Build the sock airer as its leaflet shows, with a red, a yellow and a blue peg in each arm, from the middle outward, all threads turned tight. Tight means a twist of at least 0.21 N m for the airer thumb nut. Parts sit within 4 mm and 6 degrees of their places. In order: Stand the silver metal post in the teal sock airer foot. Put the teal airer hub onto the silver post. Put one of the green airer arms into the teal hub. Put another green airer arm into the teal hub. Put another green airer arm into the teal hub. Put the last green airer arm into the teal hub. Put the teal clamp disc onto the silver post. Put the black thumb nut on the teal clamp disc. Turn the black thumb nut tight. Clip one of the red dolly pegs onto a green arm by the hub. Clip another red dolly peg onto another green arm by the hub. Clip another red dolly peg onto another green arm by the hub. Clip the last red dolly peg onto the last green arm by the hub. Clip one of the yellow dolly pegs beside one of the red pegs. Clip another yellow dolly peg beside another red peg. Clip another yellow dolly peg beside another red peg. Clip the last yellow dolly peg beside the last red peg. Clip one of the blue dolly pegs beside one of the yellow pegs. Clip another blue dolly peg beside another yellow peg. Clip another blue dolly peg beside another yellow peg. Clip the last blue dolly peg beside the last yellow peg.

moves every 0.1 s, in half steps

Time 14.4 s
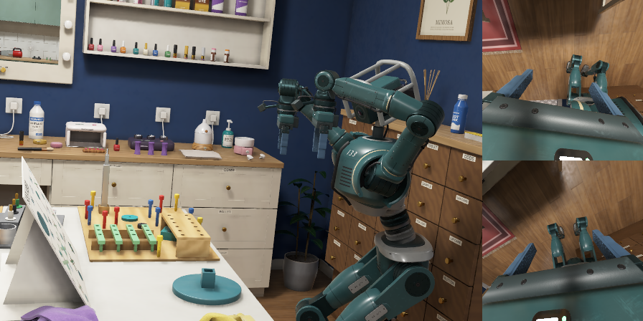C510 R542588796500600500499500600110e557545869 L562575718500600500498500600110e629538687

hold
L500498500
R500502500 L500494500
Re496492502 L500490500e500488500
Re495486503 L500484500e499482498
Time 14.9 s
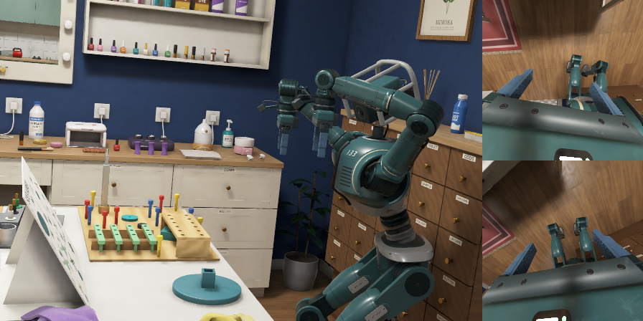C510 R542588796500600501499499600110e557544869 L562574718500600500499500600110e629537687

Re495484503 L500480500e499478498
Re493484504 L500476500e500476500
Re493482504 L500470500e500470500
Re491478505 L500466500e500466500
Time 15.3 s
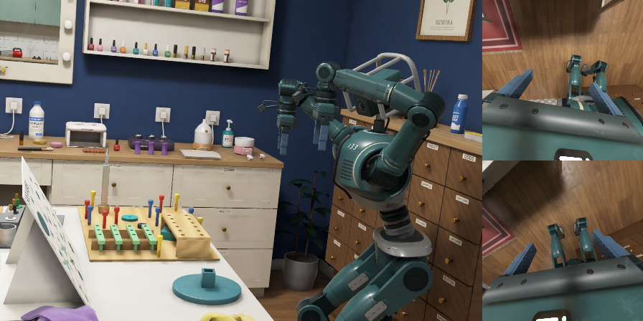C510 R542588796500600501499499600110e556540870 L562568718500600500498500600110e629531687

Re491476505 L500464500e500462500
Re490474503 L500462500e500460500
Re490474503 L500462500e500460500
Re490474503 L500460500e500460500
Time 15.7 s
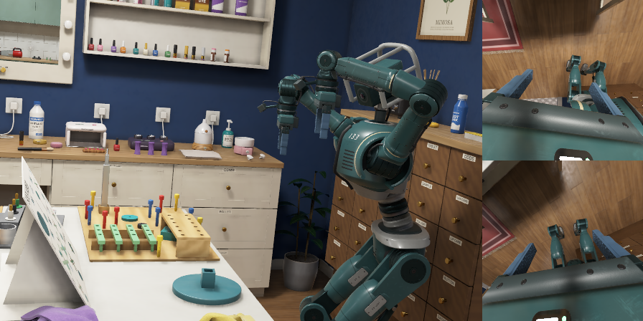C510 R542588796500600501499499600110e554535870 L562560718500600500498500600110e629522687

Re492474502 L500458500e500460500
Re491474500 L500456500e501460502
Re491476500 L500456500e501458502
Re491476500 L500460500e500460500
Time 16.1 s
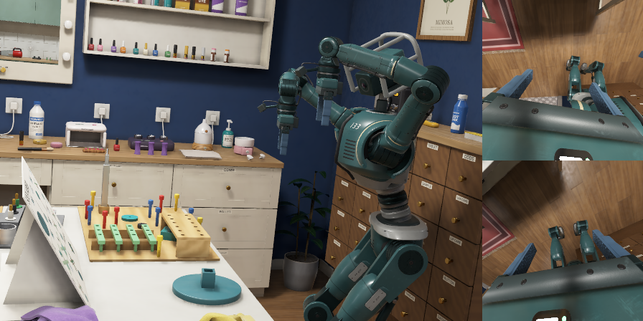C510 R542588796500600501499499600110e552529871 L562550718500600500498500600110e629513687

Re491474500 L500462500e499460498
Re490474498 L500466500e501460497
R499500498e492478498 L500468500e500466500
Re495482498 L500472500e500472500
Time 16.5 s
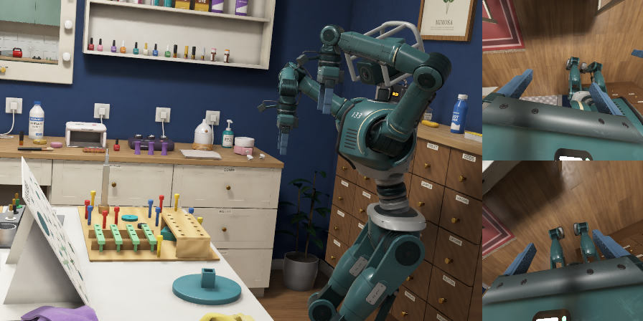C510 R542588796500600501499499600110e550524870 L562542718500600500498500600110e629505687

Re496486500 L500476500e500476500
R498498501e496488500 L500480500e500480500
Re497490499 L500484500e500484500
R500498500 L500490500e500490500
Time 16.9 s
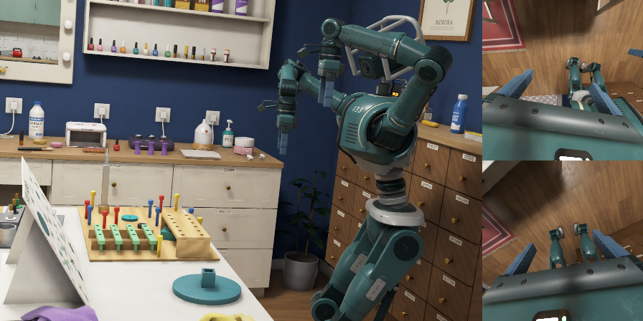C510 R542588796500600501499499600110e549521870 L562538718500600500498500600110e629500687

hold
hold
R499498516500500500470 L499502498
R499496537 L498504496
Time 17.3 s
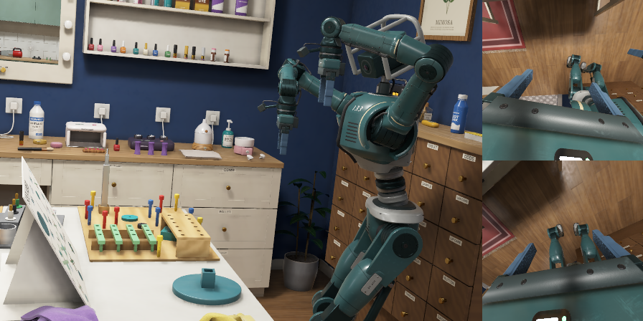C510 R542588798500600501499499600106e549521871 L562538718500600500498500600110e629500686

R495496564 L495508496
R493494585 L494512492
R494494605 L492518489
R495494614e553512603 L489520488
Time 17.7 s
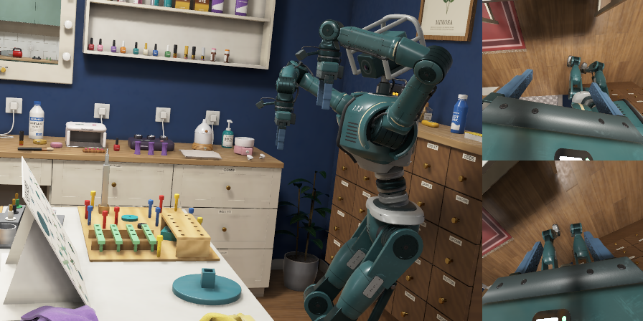C510 R541587816500600500499500600080e555523889 L561540716500600500499500600110e628501685

R493492619e563516602 L488522486
R493490619e567526596 L489524483
R491492620e572530589 L490524485
R492492617e575532578 L491520487
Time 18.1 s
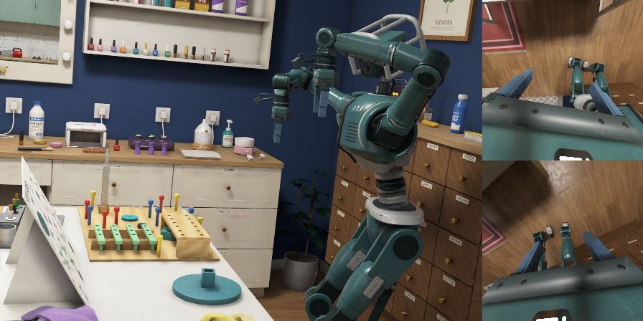C510 R539585842500600500499500600080e569528911 L559546713500600500498500600110e626504682

R493494615e574536567 L492518489
R493494610501500502500e572534555 L492516489
R492494592 L494512492
R494494574 L494510494
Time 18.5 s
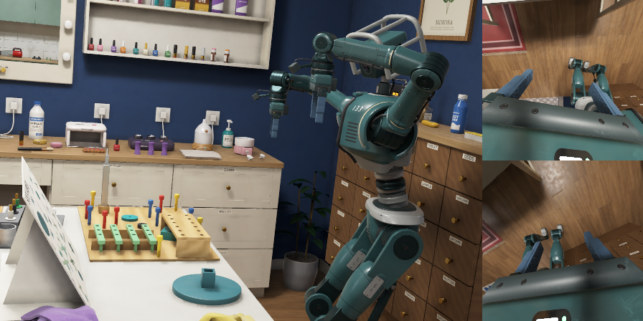C510 R538584863500600499499501600080e585536923 L557549710500600500499500600110e625505681

R496496552 L494508494
R496498531
R499498514 L499502498
hold
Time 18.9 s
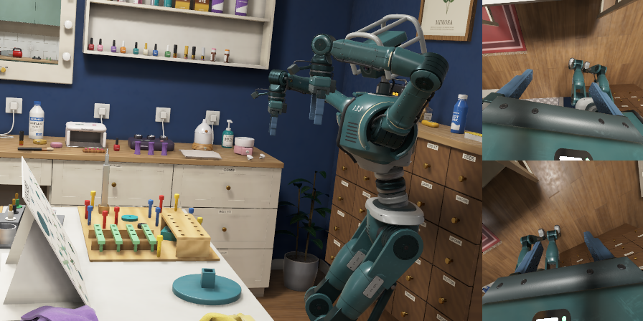C510 R537583873500600500499500600080e590539926 L556550710500600500499500600110e625506680

R500500500
hold
R500500500
B502502502
B504505504
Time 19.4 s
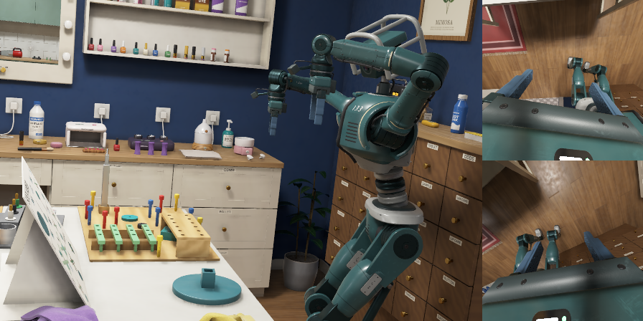C510 R536583872500600500498500600080e589539926 L556550709500600500498500600110e625506680

B507508507
B510512510
B513516514
B516519517
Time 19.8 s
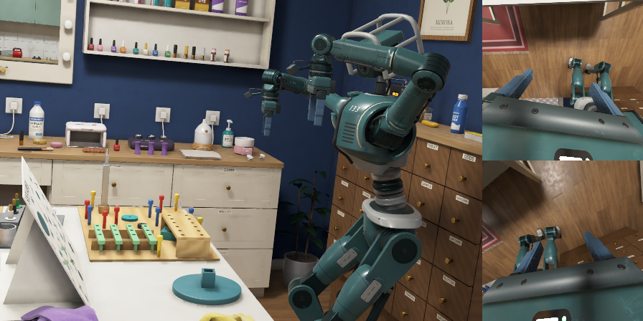C510 R529583863500600500495500600080e581539919 L555550700500600500495500600110e625506675

B519522519
B521524521
B523527523
B524529525
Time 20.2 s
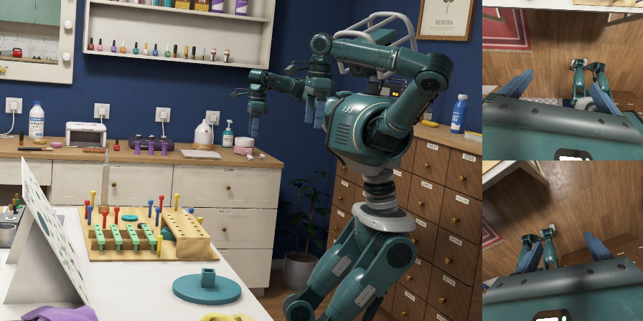C510 R515583845500600500488500599080e565539905 L552550684500600500488500599110e624506664

B526532528
B528535530
B530536531
B531537532
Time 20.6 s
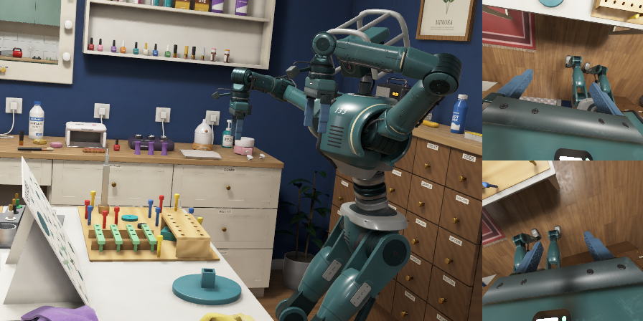C510 R499583818500600500479500598080e543539883 L551551661500600500479500598110e624506649

B531538532
B531539533
B532539534
B532539534
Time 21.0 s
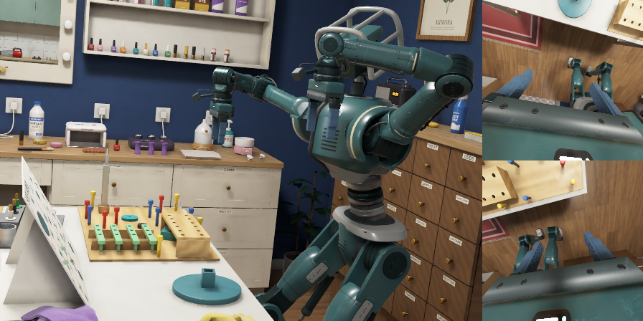C510 R484583787500600500469500595080e522539856 L552551636500600500469500595110e626506631

B532539534
B532539533
B531538533
B530536531
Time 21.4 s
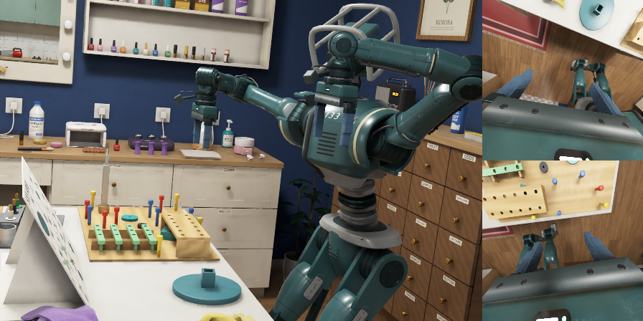C510 R473583754500600500459500591080e503539827 L555551611500600500459500591110e629506614

B528535530
B527533528
B525530526
B524528525
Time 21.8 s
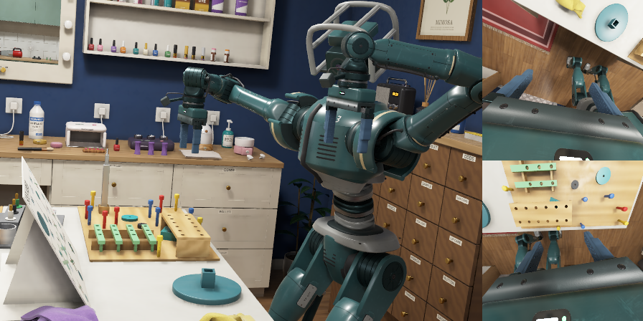C510 R466583726500600500452500588080e489539801 L560551591500600500452500588110e634506600

B522526523
B519523520
B517520517
B514517515
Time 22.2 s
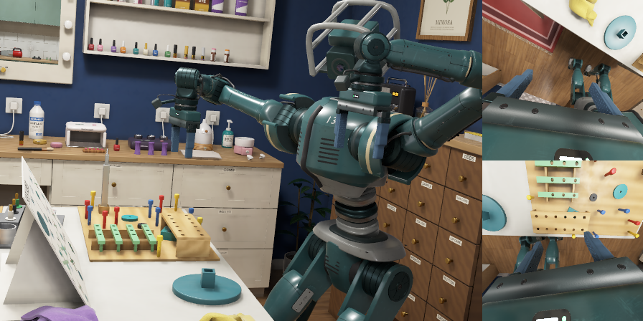C510 R463583707500600500447500585080e480539781 L565551577500600500447500584110e638506590

B511513512
B509510509
B506506505
B503503502
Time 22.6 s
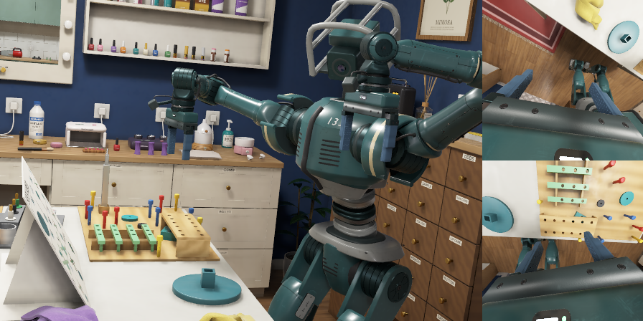C510 R461583699500600500445500583080e477539772 L567551572500600500445500583110e640506585

hold
hold
hold
hold
R490500512503508501480
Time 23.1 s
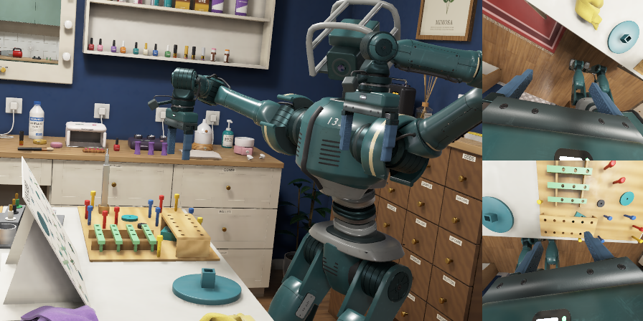C510 R461583699500600500445500583080e477539772 L567550572500600500445500583110e640506585

R477500526503520501500
R461500546504532503500
R445498563506546503500
R432498577509556504500
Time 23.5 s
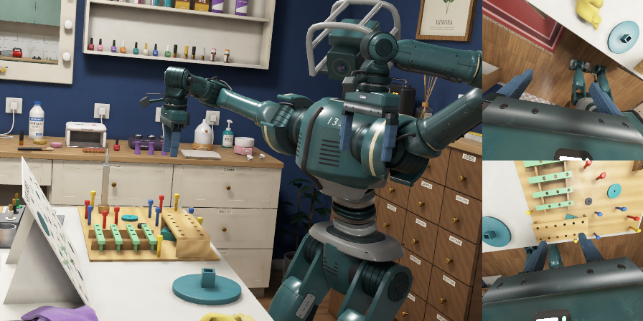C510 R453583708499600503466496594060e479542776 L567550572500600500445500583110e640506585

R424498588511562508500
R423498590512564510500
R423498590510566510500
R422498591509566513500e506502506
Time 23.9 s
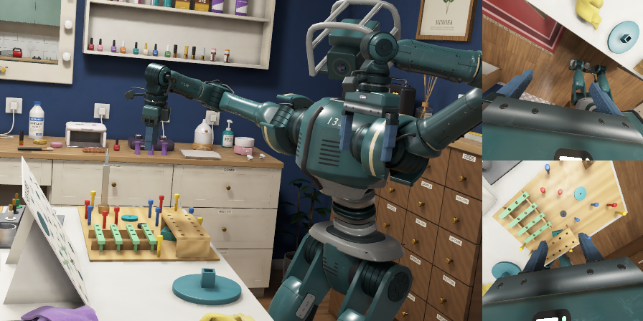C510 R436583728496599513515488598060e482545780 L567550572500600500445500583110e640506585

R421498590510566515500e504496503
R421496590508564516500e499496498
R419496590509564518500e494494492
R421498590509564520500
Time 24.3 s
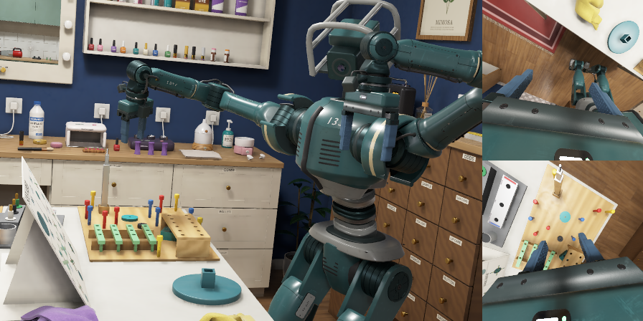C510 R419582748494597521561487578060e482544779 L567550572500600500445500583110e640506585

R421500590509564520500
R427504584507560521500
R431510575507554521500
R445520559505540518500
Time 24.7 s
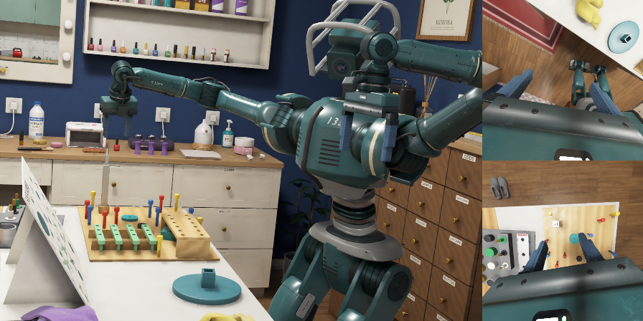C510 R405583764492595529588494546060e478543774 L567551572500600500445500583110e640506585

R462528540504526512500
R479528520502514508500
R489524506
R498514501501502502500
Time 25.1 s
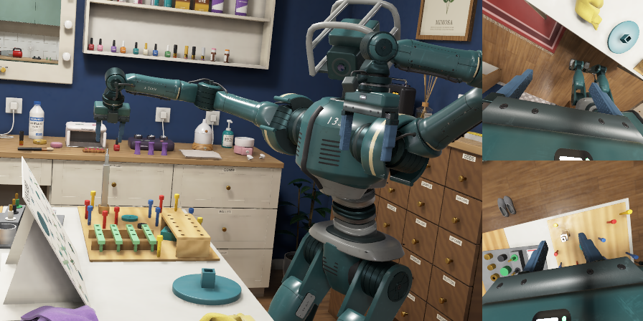C510 R398589772490594532595500530060e476544772 L567550572500600500445500583110e640506585

hold
hold
hold
R497512499500498500500
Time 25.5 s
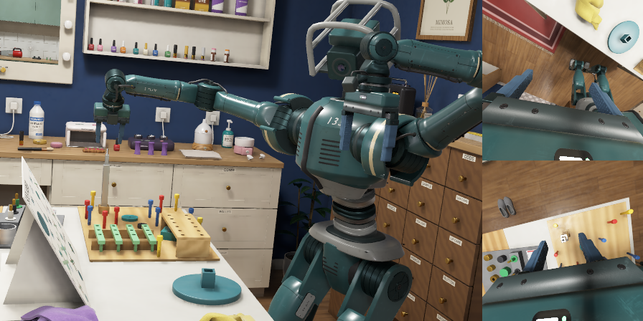C510 R398590772490594533596500529060e476544772 L567550572500600500445500583110e640506585

R496528500
R496544502
R498552501
R499554498
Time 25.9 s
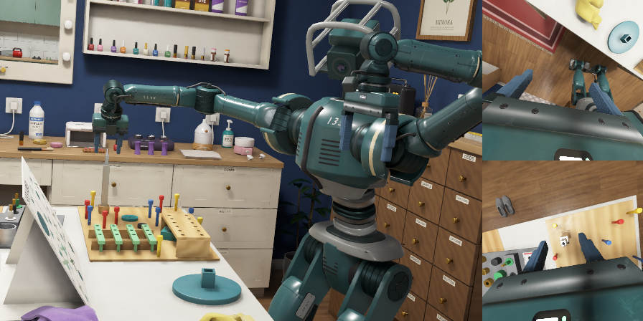C510 R397600772490594533595500530060e476546772 L567550572500600500445500583110e640506585

R501554497
R500552500
R500550500e498504496
R499538498e498504496
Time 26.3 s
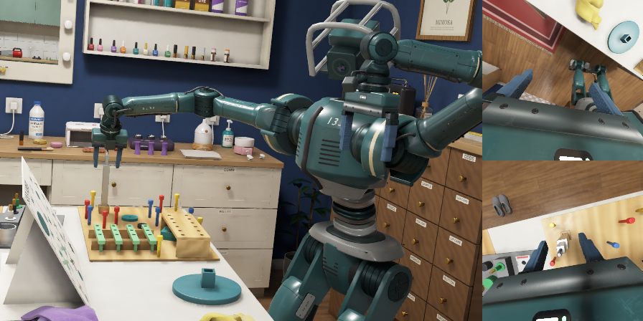C510 R397611772490594533595499530060e475549772 L567551572500600500445500583110e640506585

R499524498e499506498
R501512502
R501504502
R500500500
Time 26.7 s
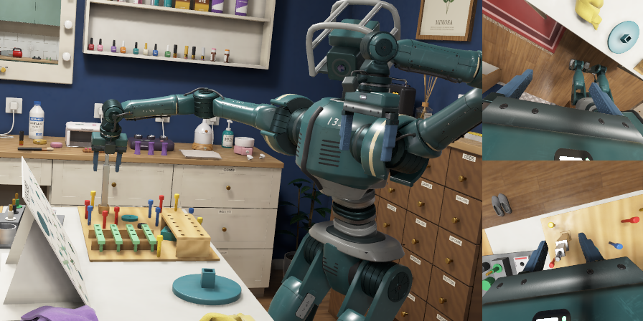C510 R397614772490594533595500530060e475550772 L567550572500600500445500583110e640506585

R500500500500500500460
R500500500500500500460
R500500500500500500460
R500500500500500500460
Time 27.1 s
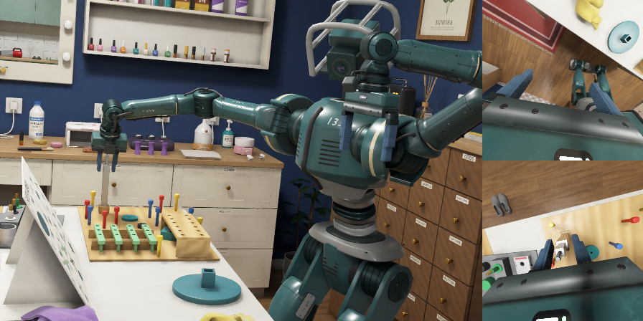C510 R397614772490594533595500530031e475550772 L567550572500600500445500583110e640506585

R500500500500500500464
hold
hold
hold
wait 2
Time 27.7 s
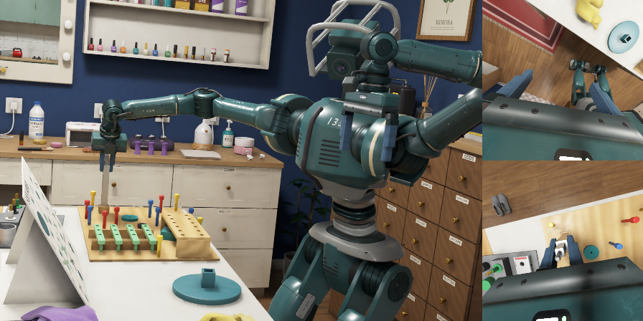C510 R397614772490594533595500530019e475550772 L567550572500600500445500583110e640506585

R500482500
R500464500
R500450500
R503442496
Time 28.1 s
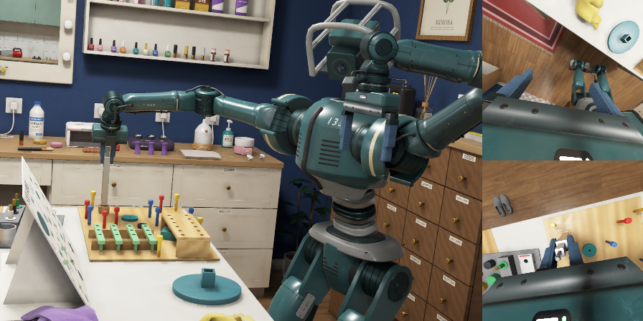C510 R397605772490594532595500530019e475548772 L567550572500600500445500583110e640506585

R509440484498504501500
R521444466498510501500
R539454441496520500500
R554462417494528501500
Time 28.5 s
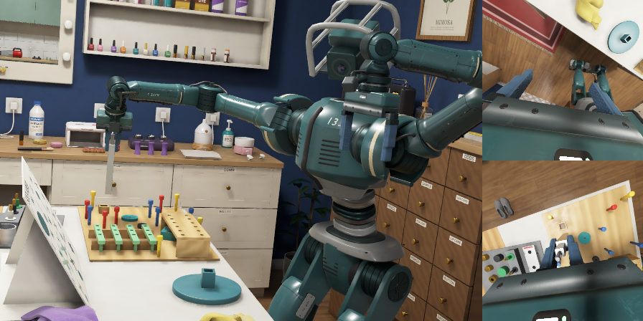C510 R403594762492595531598502519019e477545774 L567550572500600500445500583110e640506585

R562474404494532501500
R566484395491534500500e497488495
R569492391491534500500e494484489
R569496391493536499500
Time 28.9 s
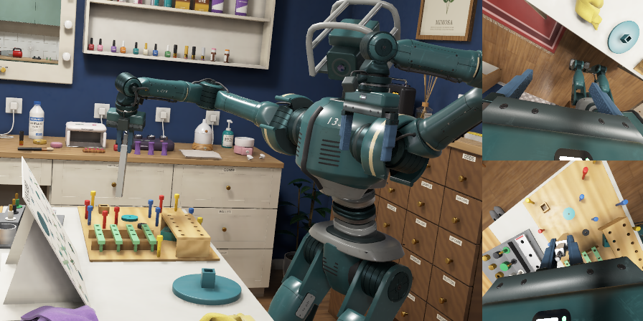C510 R418591739498596527600504494019e477543773 L567551572500600500445500583110e640506585

R568500394495536498500
R569502391494536497500
R567504392494536497500
R570502388495536498500
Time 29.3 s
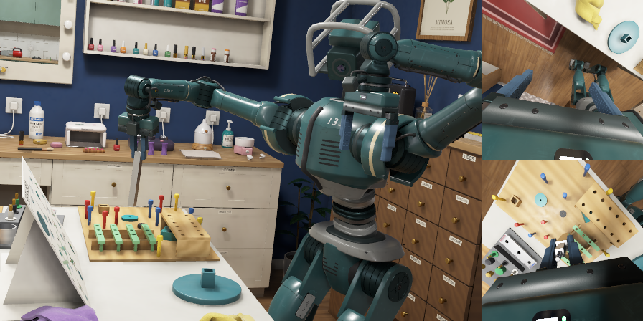C510 R433591716506597523594502467019e473541767 L567550572500600500445500583110e640506585

R569502391496536497500e476484451
R569502391496536497500e477478444
R569502391498536496500e477482440
R569502391498536496500e478484433
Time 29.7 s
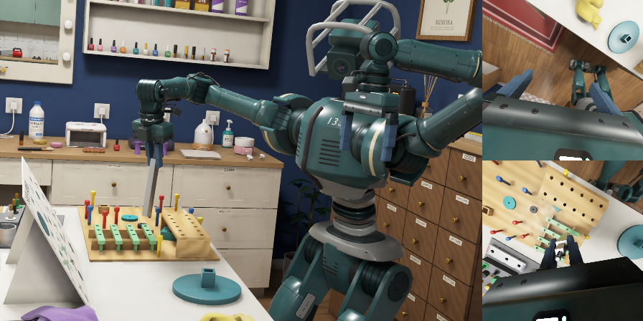C510 R448591692513597519582501443019e468537755 L567550572500600500445500583110e640506585

R567502392498536496500e480486429
R567502392497536495500e484486423
R569502391499536494500
R569502391500536496500
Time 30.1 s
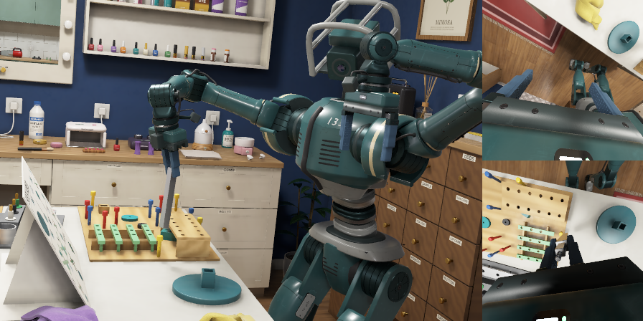C510 R463591669520597515564499423019e464534738 L567550572500600500445500583110e640506585

R567502392500536496500
R567502392502536495500
R568502394502534495500
R567504392502534495500e514494407
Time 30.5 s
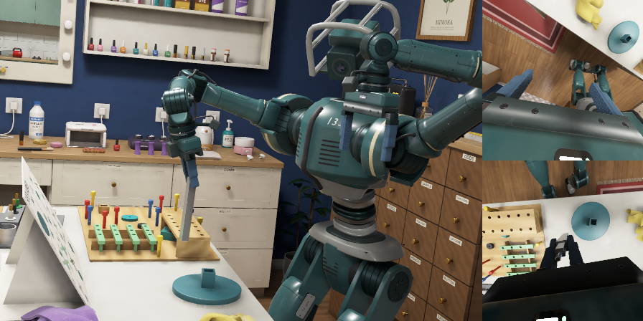C510 R477592648526596511544498410019e464533718 L567550572500600500445500583110e640506585

R565506396503534494500e520496410
R560510405503532494500e523504415
R550516419502528495500
R537518437502520495500
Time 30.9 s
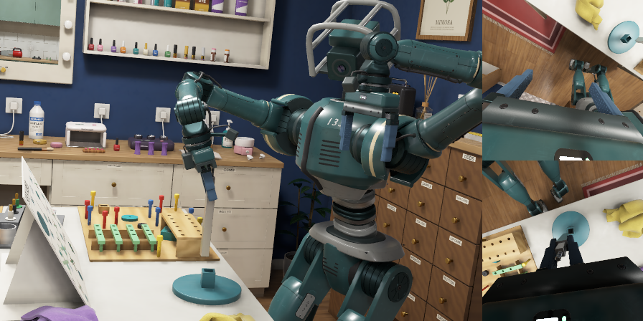C510 R490594628532595507522500402019e469534699 L567551572500600500445500583110e640506585

R522520461501512497500
R511522483500506500500
hold
R500504500
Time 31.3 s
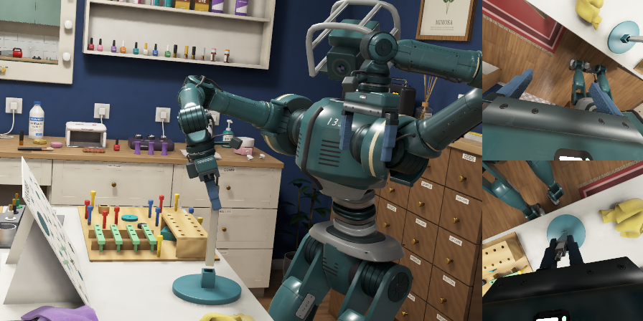C510 R493598622533594505516500401019e471536694 L567550572500600500445500583110e640506585

hold
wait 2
R498502501
R499506503500502500500
R499510503
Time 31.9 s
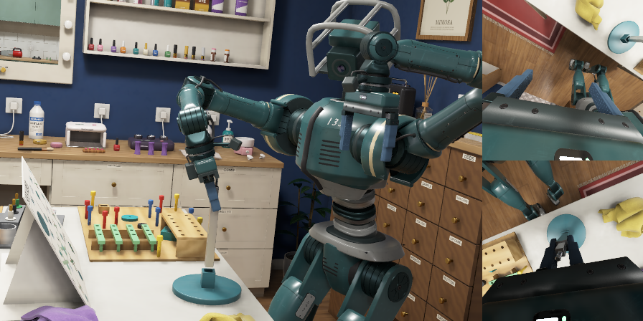C510 R493599623533594505515500401019e471537694 L567550572500600500445500583110e640506585

R499510503500502500500
R499510503
R498510501
R500510500
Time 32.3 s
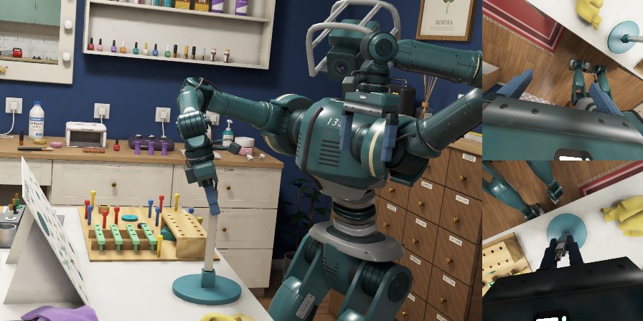C510 R493602623533594505515500401019e470538695 L567550572500600500445500583110e640506585

R500508500
R500508500
R500510500
R500514500
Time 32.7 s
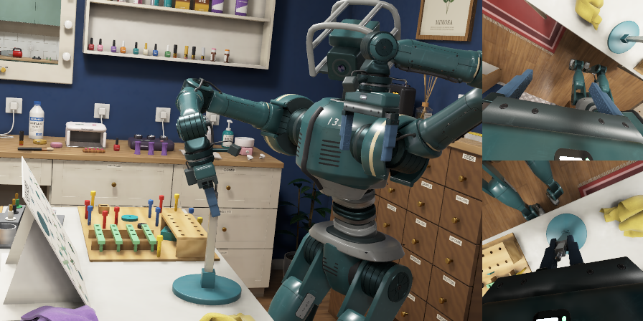C510 R493602623533594505514500401019e470538694 L567550572500600500445500583110e640506585

R500500500
hold
hold
hold
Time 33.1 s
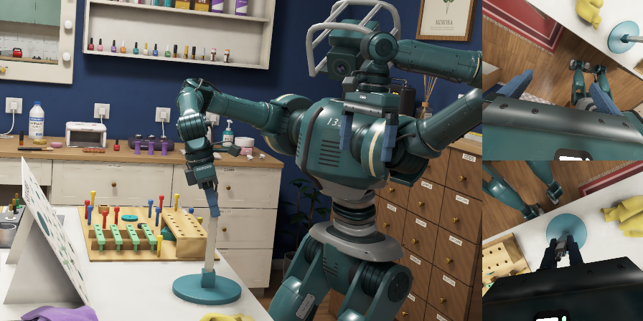C510 R493603623533594505515500401019e470538695 L567551572500600500445500583110e640506585

R498498501
hold
hold
R500490500
